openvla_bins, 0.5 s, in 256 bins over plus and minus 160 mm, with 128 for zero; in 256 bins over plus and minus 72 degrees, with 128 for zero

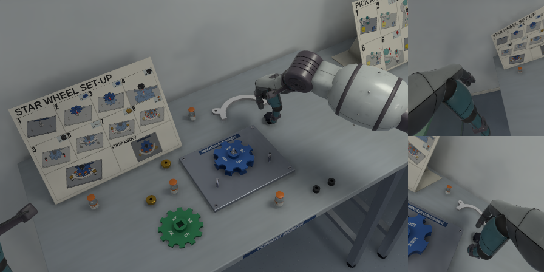R 200 -78 1239, 5 69 72, -44 -63 64, 32, tips 21 22 153, 21 94 154, 9 54 92. L -369 224 688, 5 69 72, 75 45 -48, 119, tips 22 14 152, 30 -130 154, 6 -130 154. Camera 946, -6 -69 -72

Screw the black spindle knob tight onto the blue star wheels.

153 112 155 129 136 136 69 128 128 128 128 128 128 128 128 128 128 128 128 128 128 128 255 128 128 128 128 128 128 128 128 128
